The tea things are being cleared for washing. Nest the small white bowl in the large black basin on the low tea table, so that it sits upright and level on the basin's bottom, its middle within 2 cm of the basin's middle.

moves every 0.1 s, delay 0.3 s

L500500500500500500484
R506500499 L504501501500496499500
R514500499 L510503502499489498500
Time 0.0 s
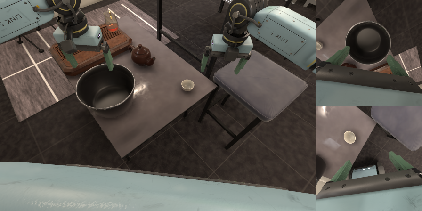C557 R555612355500600500599500489110e596560292 L448600348500600500401500512110e391552300

R522500498 L520506505498483496500
R527500497 L530509508498479495500
R530500496 L538511510498476495500
R533500496 L541512511498473494500
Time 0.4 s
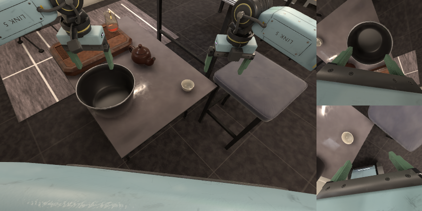C557 R560612355500600501599500489110e598560291 L451601349502600499400502500094e392552301

R533500497 L542513512498470494500
R531500497 L542513512498468493500
R528501497 L542512512498467493500
R524500497 L541512512498465493500
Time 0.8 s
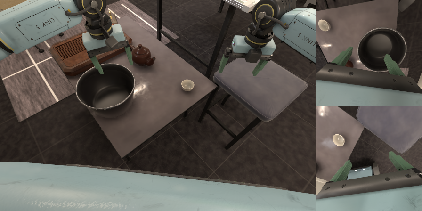C557 R573612353500600501599500489110e606559287 L467606353511599498408510462094e402557306

R515500498 L542512513498463492500
R506500499 L541512513498462491500
L541512513498462492500
L541512513498463492500
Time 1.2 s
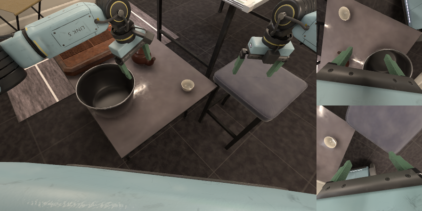C557 R585612352499600501599501489110e611557282 L486612358522598503440515421094e415563310

L541512513497464492500
L540512514497464492500
L540512514498465492500
L540512513499467493500
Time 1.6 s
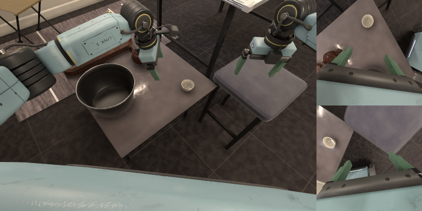C557 R585612352500600501599500489110e612557282 L504617364529595513495515401094e428568311

L536511512498469494500
L532510511498471494500
L527508510499474494500
L522506508499477495500
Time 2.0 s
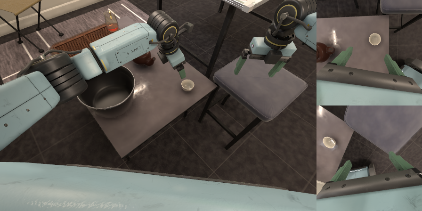C557 R585612352500600501599500489110e612557282 L522623370529592525546509412094e445572310

L515505506499482496500
L510503504500487498500
L505502502500492499500
hold
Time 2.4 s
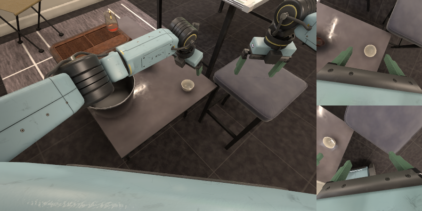C557 R585612352500600501599500489110e612557282 L534626373526591532576501435094e461571308

L500500500
hold
hold
R500503500 L500503500e501506498
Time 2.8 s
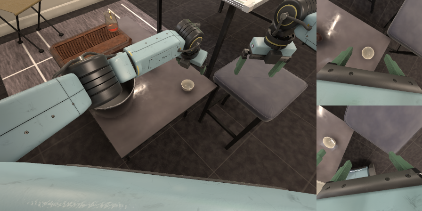C557 R585612352500600501599500489110e612557282 L536627374524591535582500443094e466569307

R500510500e499512500 L500510500e501513498
R500518500e499519500 L500519500e500519499
R500522500e500522500 L500522500e500521500
R500522500e500522500 L500522500e500521500
R500519500e500520500 L500519500e499521500
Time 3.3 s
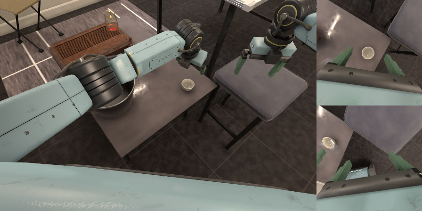C557 R585612352500600501599500489110e612558282 L536627374524591535582500443094e467570306

R500513500e500514501 L500513500e499515500
hold
hold
hold
